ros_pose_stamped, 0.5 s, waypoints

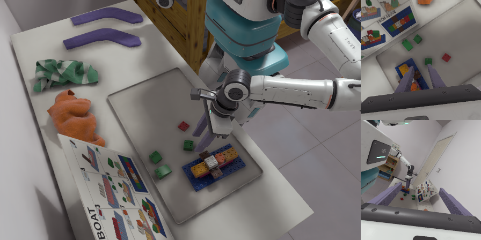R 347 -195 396, 21 97 -7, 91 -17 38, 128. L 414 325 98, 30 -11 -95, -39 -92 -1, 46. Base. Camera 668 667 814, -28 -50 -82, -88 48 0
right_pose: {position: {x: 0.3466, y: -0.1945, z: 0.3957}, orientation: {x: -0.471, y: -0.560, z: -0.603, w: 0.318}}
right_gripper: {position: 0.1280}
left_pose: {position: {x: 0.4141, y: 0.3252, z: 0.0976}, orientation: {x: 0.967, y: -0.199, z: 0.158, w: 0.026}}
left_gripper: {position: 0.0462}
base: {forward: 0.0000, left: 0.0000, turn_left: 0.000}

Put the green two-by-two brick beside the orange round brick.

right_pose: {position: {x: 0.3467, y: -0.1945, z: 0.3959}, orientation: {x: -0.471, y: -0.560, z: -0.603, w: 0.318}}
left_pose: {position: {x: 0.4230, y: 0.2860, z: 0.0601}, orientation: {x: 0.938, y: -0.310, z: 0.147, w: 0.049}}
